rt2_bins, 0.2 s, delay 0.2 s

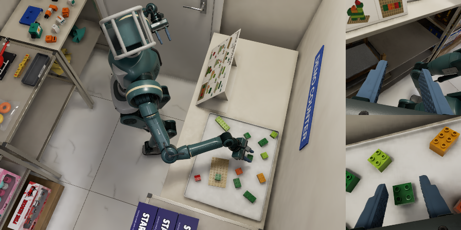R 547 -542 61, 61 -34 -71, -48 -88 1, 45. L 220 249 144, 23 -85 -47, -97 -26 0, 46. Base. Camera 130 -947 1741, 3 40 -92, 98 -18 -5

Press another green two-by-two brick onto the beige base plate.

0 128 128 128 128 128 128 150 128 128 128 128 128 128 148 128 128 128
